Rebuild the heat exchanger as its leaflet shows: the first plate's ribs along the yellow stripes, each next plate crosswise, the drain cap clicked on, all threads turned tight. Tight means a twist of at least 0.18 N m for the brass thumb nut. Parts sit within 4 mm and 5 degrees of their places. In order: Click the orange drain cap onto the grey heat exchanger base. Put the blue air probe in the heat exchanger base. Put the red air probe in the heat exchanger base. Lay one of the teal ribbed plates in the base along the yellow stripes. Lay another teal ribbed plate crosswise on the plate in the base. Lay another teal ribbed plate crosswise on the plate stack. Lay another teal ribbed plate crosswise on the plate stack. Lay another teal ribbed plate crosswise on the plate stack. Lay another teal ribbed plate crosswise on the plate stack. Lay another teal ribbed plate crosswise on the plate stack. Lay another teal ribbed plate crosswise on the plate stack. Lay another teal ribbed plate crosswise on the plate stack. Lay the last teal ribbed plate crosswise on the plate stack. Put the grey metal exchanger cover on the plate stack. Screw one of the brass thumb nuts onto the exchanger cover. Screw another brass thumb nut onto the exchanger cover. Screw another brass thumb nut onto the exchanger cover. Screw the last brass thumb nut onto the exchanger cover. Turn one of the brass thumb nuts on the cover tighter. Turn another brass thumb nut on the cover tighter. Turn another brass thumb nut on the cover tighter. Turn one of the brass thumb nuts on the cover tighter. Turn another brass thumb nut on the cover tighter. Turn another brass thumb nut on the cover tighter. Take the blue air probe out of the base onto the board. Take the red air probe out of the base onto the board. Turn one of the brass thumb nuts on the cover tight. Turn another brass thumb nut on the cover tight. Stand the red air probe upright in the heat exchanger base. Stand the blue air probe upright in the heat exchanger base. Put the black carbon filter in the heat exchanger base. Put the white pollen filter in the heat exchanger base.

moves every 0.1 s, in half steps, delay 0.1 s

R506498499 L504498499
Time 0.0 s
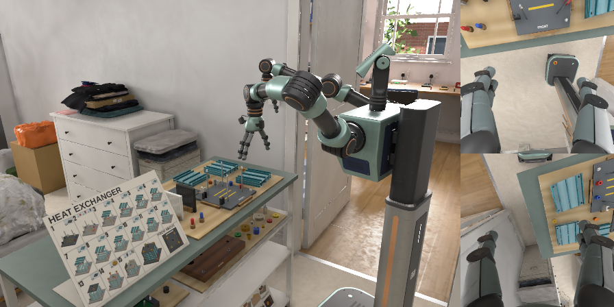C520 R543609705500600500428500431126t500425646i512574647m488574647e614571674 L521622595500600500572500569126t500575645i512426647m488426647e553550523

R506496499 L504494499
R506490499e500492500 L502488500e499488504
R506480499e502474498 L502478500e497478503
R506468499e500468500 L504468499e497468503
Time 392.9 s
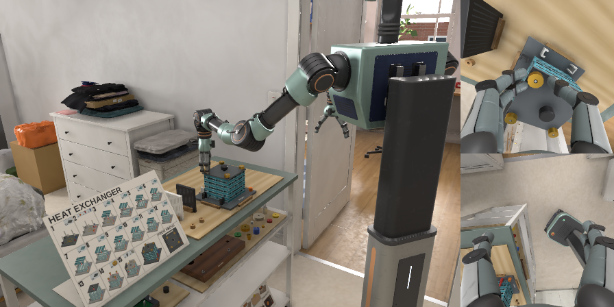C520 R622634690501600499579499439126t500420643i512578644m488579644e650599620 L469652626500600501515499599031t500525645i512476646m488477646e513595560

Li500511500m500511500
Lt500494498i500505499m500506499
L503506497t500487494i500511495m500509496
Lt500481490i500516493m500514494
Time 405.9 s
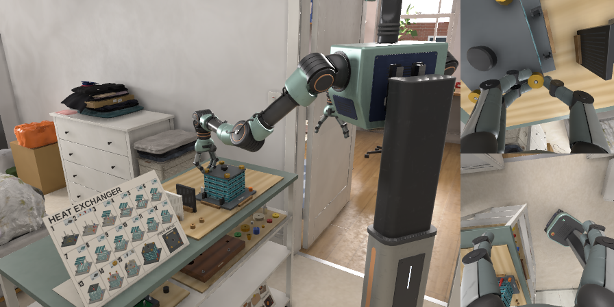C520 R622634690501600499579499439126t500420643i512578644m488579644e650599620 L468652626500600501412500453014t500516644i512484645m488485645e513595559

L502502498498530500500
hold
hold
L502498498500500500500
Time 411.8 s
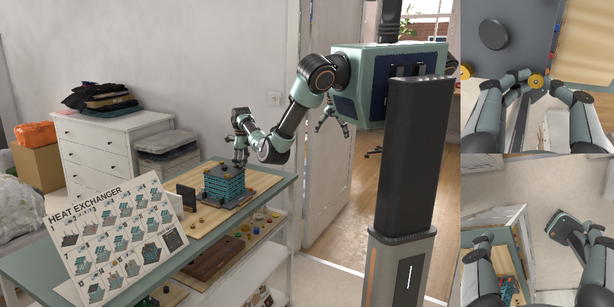C520 R622634690501600499579499439126t500420643i512578644m488579644e650599620 L508652633500600500551500586015t500516644i512483645m488485645e535610559

L503504497500596498500m500512496
L503504497500604498500
L503504497500606498500
L503504497500606500500
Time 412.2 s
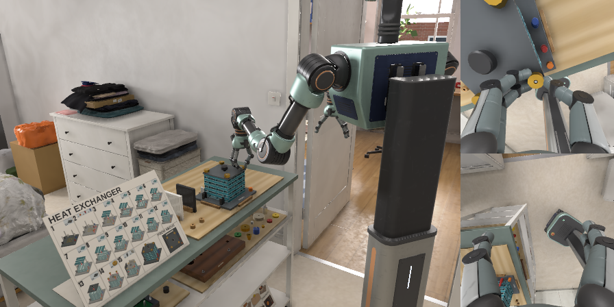C520 R622634690501600499579499439126t500420643i512578644m488579644e650599620 L508652632499600500591501540015t500516644i512483645m488485645e535610559

L503504497500604500500
L503504497498604500500
L500504498498606498500
L502504498498606498500
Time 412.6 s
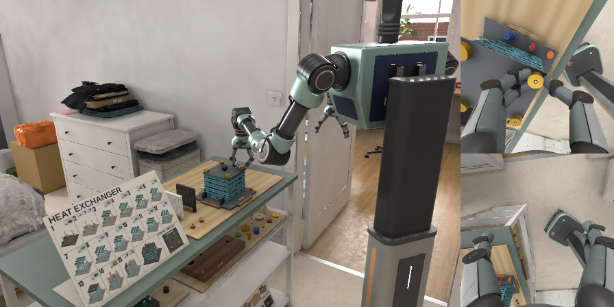C520 R622634690501600499579499439126t500420643i512578644m488579644e650599620 L508652632499600500594501466014t500516644i512483645m488485645e535610558

L502504498498606500500
L502504498498606500500
L502504498498576498500
L502504498498532498500
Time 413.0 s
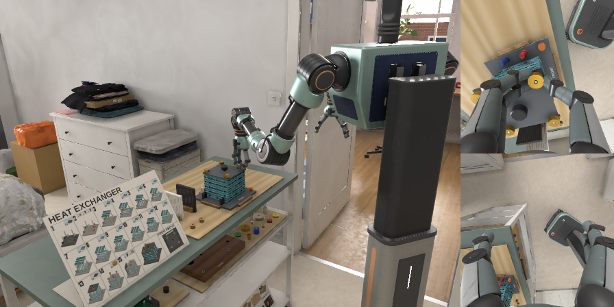C520 R622634690501600499579499439126t500420643i512578644m488579644e650599620 L508652632499600500544501410014t500516644i512484645m488485645e535610558

hold
L504504499500504500500
hold
L502498498500500500500
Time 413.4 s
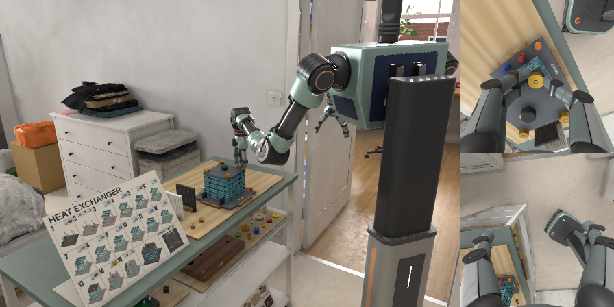C520 R622634690501600499579499439126t500420643i512578644m488579644e650599620 L508652632499600500531501405014t500516644i512484645m488485645e535610558

hold
hold
hold
hold
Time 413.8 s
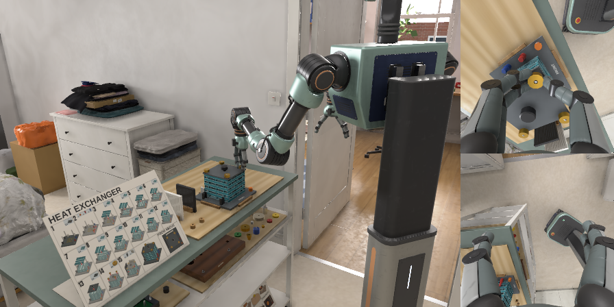C520 R622634690501600499579499439126t500420643i512578644m488579644e650599620 L508652632499600500531501405014t500516644i512484645m488485645e535610558

L502498498500500500500
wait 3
Lt500489496i500509497m500508497
Lt500498500i500502500m500501500
Lt500501500i500499500m500499500
Lt500502500i500498500m500498500
Lt500503500i500497500m500497500
Lt500503500i500497500m500497500
Li500496500m500497500
Lm500497500
Li500499500m500497500
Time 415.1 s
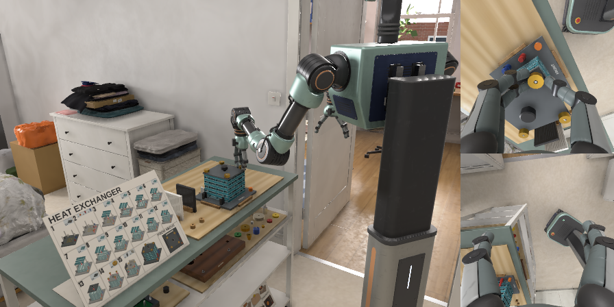C520 R622634690501600499579499439126t500420643i512578644m488579644e650599620 L508652632499600500531501405024t500521644i512479646m488481645e535610558

hold
L502496498
L502490498500502500500
L504488499500488500500m500498501
L504492499500448500500t500502501i500499501
L504496499500412498500t500503501i500498501m500498501
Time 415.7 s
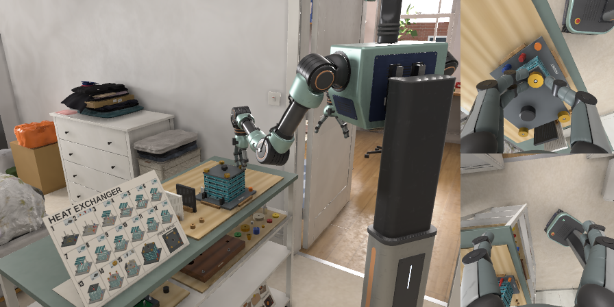C520 R622634690501600499579499439126t500420643i512578644m488579644e650599620 L508651632499600500535500406025t500521644i512479646m488479645e535610558

L502498498500400498500t500503501
L502498498500398500500t500503500
L502498500500398502500t500502500i500499500m500499500
L502498500500400500500
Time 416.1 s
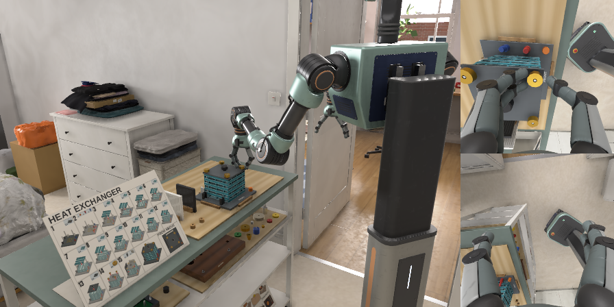C520 R622634690501600499579499439126t500420643i512578644m488579644e650599620 L508651632500600500587500451030t500524645i512477646m488477646e535610558

L502498500500398500500
L502496498500398500500
L502498498500400500500
L500500498500398500500
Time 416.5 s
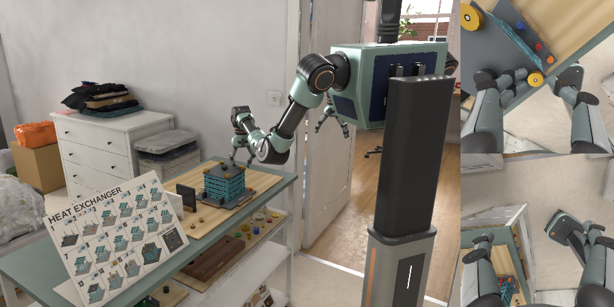C520 R622634690501600499579499439126t500420643i512578644m488579644e650599620 L508651632500600500597500524031t500525645i512476646m488476646e535610559

L500500500500398500500
L500502500500412500500
L502508498500452502500
L502510498
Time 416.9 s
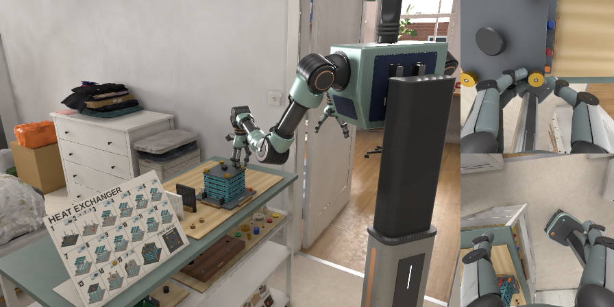C520 R622634690501600499579499439126t500420643i512578644m488579644e650599620 L508651633500600500557500582031t500525645i512476646m488476646e535610559

L503506497500498500500
hold
Li500499501m500499501
hold
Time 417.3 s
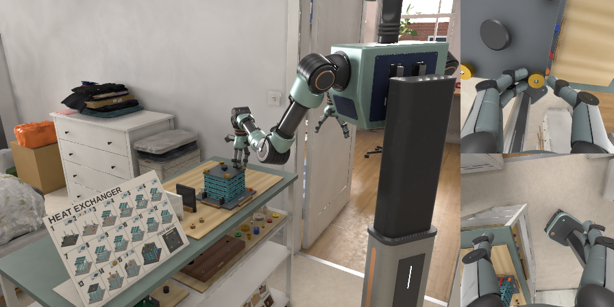C520 R622634690501600499579499439126t500420643i512578644m488579644e650599620 L508652633499600500551500586031t500525645i512477646m488477646e535610559

Lt500494500i500505501m500505501
Lt500489501i500511501m500511501
Lt500492500i500508500m500508500
Lt500496499i500505499m500504499
Lt500489494i500508496m500506497
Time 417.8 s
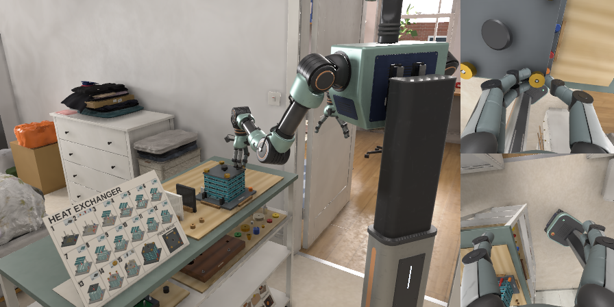C520 R622634690501600499579499439126t500420643i512578644m488579644e650599620 L508652632499600500551501586018t500518646i512483647m488483647e535610560

Lt500481491i500515494m500511495
L502506498500518498500t500480490i500516494m500513495
L503504497500556498500t500480491i500517494m500514495
L503504497500590500500
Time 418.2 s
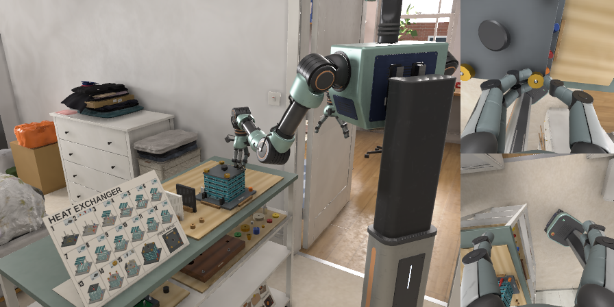C520 R622634690501600499579499439126t500420643i512578644m488579644e650599620 L508652633500600500555500584014t500516644i512484645m488485645e535610560

L503504497500602500500
L503504497500604498500
L503504497500606498500
L503504497500606500500
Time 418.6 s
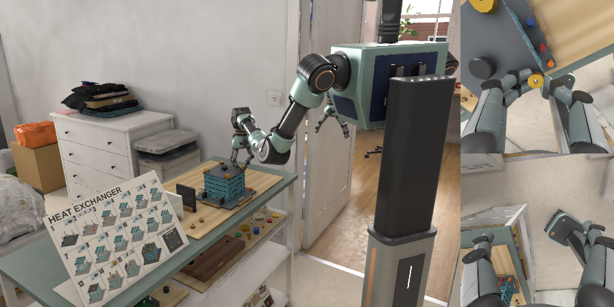C520 R622634690501600499579499439126t500420643i512578644m488579644e650599620 L508652632500600500596500529014t500516644i512484645m488486645e535610559

L503504497500606500500
L503504497498606500500
L503504497498606500500
L503504497498606498500
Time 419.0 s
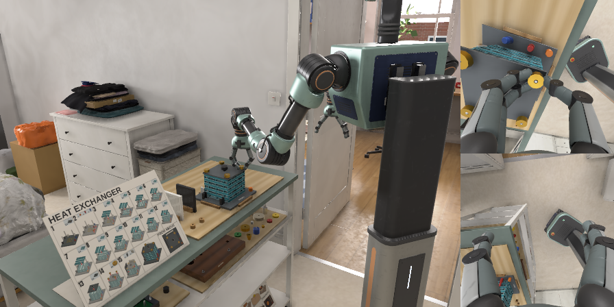C520 R622634690501600499579499439126t500420643i512578644m488579644e650599620 L508652632499600500589501455014t500516644i512484645m488486645e535610558

L503504497498604498500
L505506497500588500500
L505506497500550500500
hold
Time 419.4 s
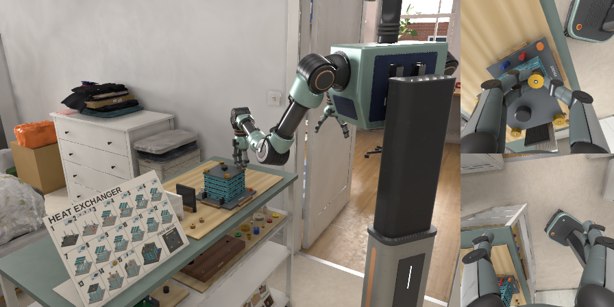C520 R622634690501600499579499439126t500420643i512578644m488579644e650599620 L508652632499600501537501407014t500516645i512485645m488486645e535610558

Lt500479490i500514495
L500498498500500500500
hold
hold
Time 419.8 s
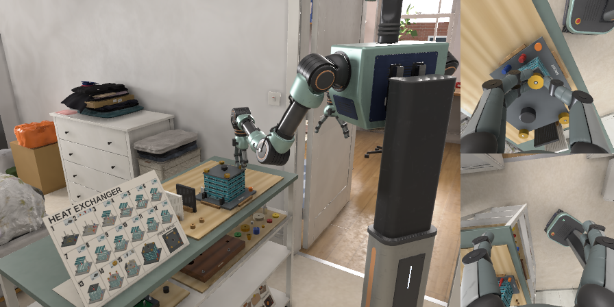C520 R622634690501600499579499439126t500420643i512578644m488579644e650599620 L508652632500600501532501405014t500517645i512486645m488485645e535610558

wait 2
L500500498t500483492i500511496m500512496
Lt500493498i500504499m500505499
Lt500501500i500499500m500499500
Lt500502500i500498500m500498500
L502494498t500503500i500497500m500497500
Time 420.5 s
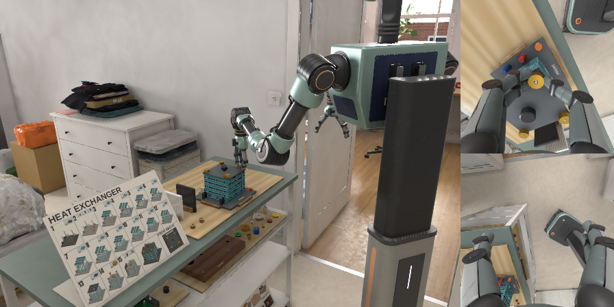C520 R622634690501600499579499439126t500420643i512578644m488579644e650599620 L508652632500600501532501405017t500518645i512485645m488484645e535610558

L502486498500494500500t500504500i500496500m500495500
L502486498500460500500t500505500i500494500m500494500
L502492498500424500500i500494501m500495501
L502496498500408500500t500503500
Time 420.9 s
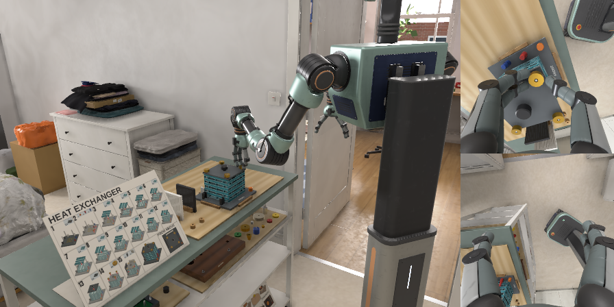C520 R622634690501600499579499439126t500420643i512578644m488579644e650599620 L508650632500600501551501414027t500523645i512480646m488479646e535610558

L502498498500406500500
L504498501500404500500
L504498501500404500500
L502498500500402500500
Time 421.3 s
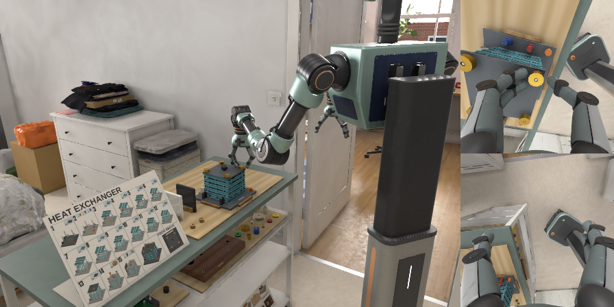C520 R622634690501600499579499439126t500420643i512578644m488579644e650599620 L508650632499600500595501467031t500525645i512477646m488476646e535610559

L502498498500402500500
L502498498500404500500
L500498498502404500500
L500500500502406500500
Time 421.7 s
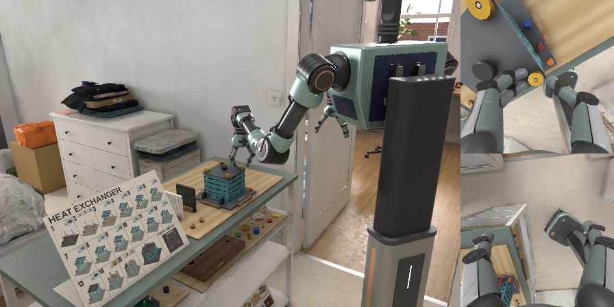C520 R622634690501600499579499439126t500420643i512578644m488579644e650599620 L508650633500600500592500539031t500525645i512476646m488476646e535610559

L500502500500410500500
L502506500500442500500
L502510498
L503508497
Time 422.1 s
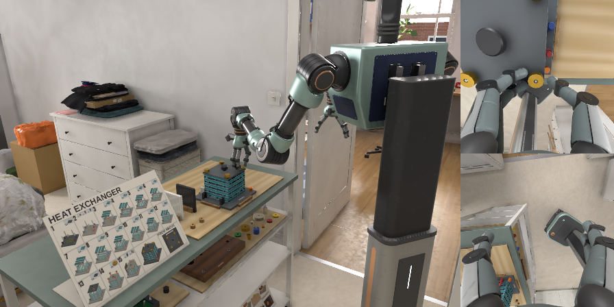C520 R622634690501600499579499439126t500420643i512578644m488579644e650599620 L508652633500600500560500580031t500525645i512476646m488476646e535610560

hold
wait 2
Lt500492500i500507500m500507500
Lt500497500i500501500m500501500
Lt500491497i500507498m500507498
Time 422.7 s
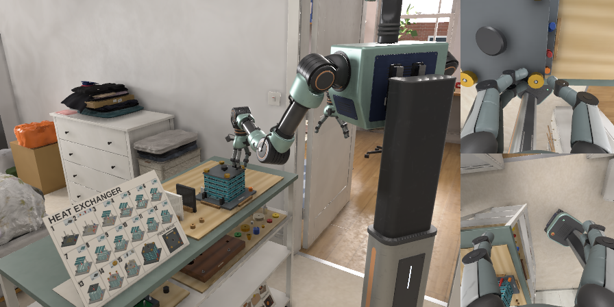C520 R622634690501600499579499439126t500420643i512578644m488579644e650599620 L508652633499600500560501580029t500523645i512477646m488477646e535610560

Lt500484494i500513496m500513496
Lt500479490i500518494m500518494
Lt500481492
L501500496500522500500
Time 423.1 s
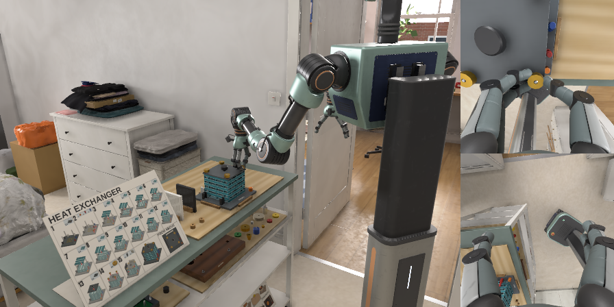C520 R622634690501600499579499439126t500420643i512578644m488579644e650599620 L508652633500600500560500580015t500516644i512484645m488484645e535610560

L503500497500560500500
L503500497500588500500
L503500497500600500500
L501500496500598500500
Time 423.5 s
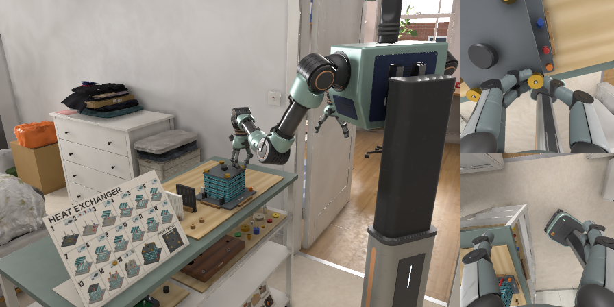C520 R622634690501600499579499439126t500420643i512578644m488579644e650599620 L508652633499600500586501552014t500516644i512484645m488484645e535610559

L501500496500598500500
L501500496500600500500
L501500496498598500500
L500500498498600500500
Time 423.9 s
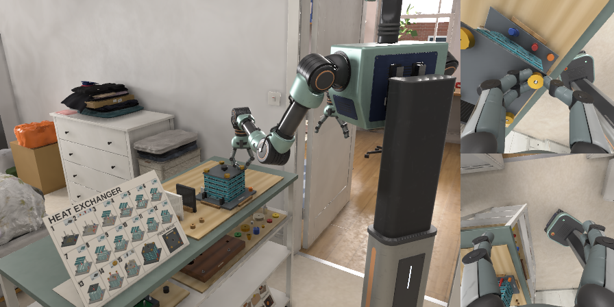C520 R622634690501600499579499439126t500420643i512578644m488579644e650599620 L508652632499600500598501482014t500516644i512485645m488484645e535610559

L500500498500600500500
L500500498500600500500
L500500498500602500500
L500500498498580500500
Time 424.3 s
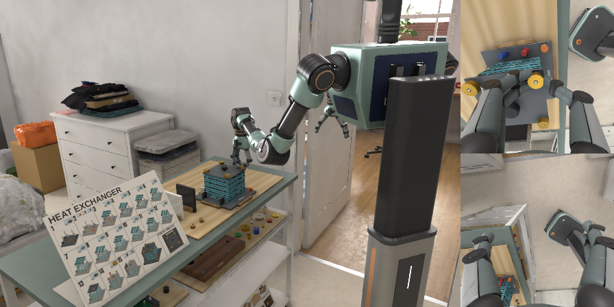C520 R622634690501600499579499439126t500420643i512578644m488579644e650599620 L508652632499600500562501421014t500516644i512485645m488485645e535610558

L500500498500538500500
hold
hold
hold
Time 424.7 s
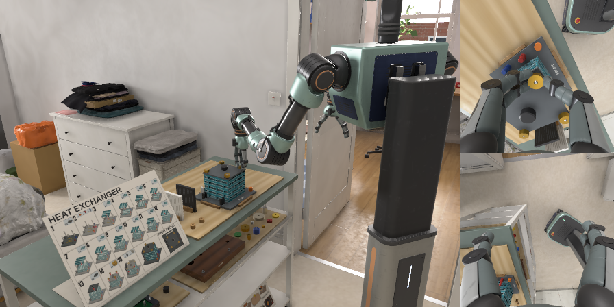C520 R622634690501600499579499439126t500420643i512578644m488579644e650599620 L508652632500600500531500405015t500516644i512485645m488484645e535610558

Lt500490496i500506498m500507498
Lt500501500i500501500m500501500
Lt500502500i500499500m500498500
Lt500502500i500497500m500497500
Lt500503500i500496500m500496500
hold
L502500498i500496501m500496501
hold
L502496498m500496501
